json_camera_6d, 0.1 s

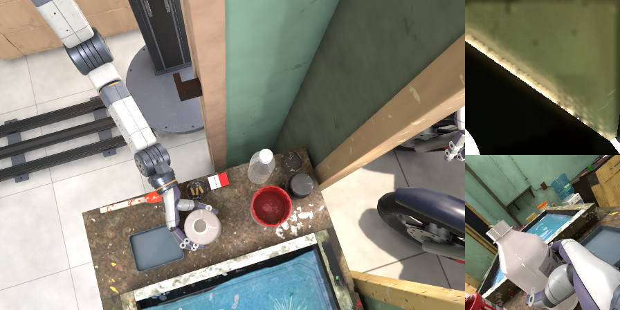R -68 188 999, 89 43 18, -39 89 -22, 74, tips 17 1 124, 20 90 125, 4 91 125, -13 92 121, -28 88 109. L 379 -54 719, -1 23 97, -30 -93 21, 96, tips 15 12 123, 21 -106 124, 4 -106 125, -13 -107 122, -28 -104 102. Camera 1092, 1 -23 -97
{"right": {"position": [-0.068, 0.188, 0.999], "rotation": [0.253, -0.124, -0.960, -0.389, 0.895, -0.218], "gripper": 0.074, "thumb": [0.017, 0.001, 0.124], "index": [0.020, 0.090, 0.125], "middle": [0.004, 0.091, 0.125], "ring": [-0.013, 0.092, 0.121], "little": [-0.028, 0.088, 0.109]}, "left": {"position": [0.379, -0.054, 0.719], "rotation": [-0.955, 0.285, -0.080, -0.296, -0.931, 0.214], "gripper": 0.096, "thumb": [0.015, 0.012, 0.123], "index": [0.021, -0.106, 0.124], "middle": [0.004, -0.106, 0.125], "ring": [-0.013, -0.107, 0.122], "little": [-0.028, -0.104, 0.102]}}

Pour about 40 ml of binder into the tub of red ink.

{"right": {"position": [-0.069, 0.188, 1.000], "rotation": [0.252, -0.122, -0.960, -0.389, 0.895, -0.216], "gripper": 0.060, "thumb": [0.014, 0.024, 0.124], "index": [0.021, 0.079, 0.126], "middle": [0.004, 0.083, 0.124], "ring": [-0.012, 0.087, 0.122], "little": [-0.028, 0.087, 0.109]}, "left": {"position": [0.379, -0.053, 0.719], "rotation": [-0.955, 0.286, -0.080, -0.296, -0.931, 0.214], "gripper": 0.096, "thumb": [0.015, 0.012, 0.123], "index": [0.021, -0.106, 0.124], "middle": [0.004, -0.106, 0.125], "ring": [-0.013, -0.107, 0.122], "little": [-0.028, -0.104, 0.102]}}
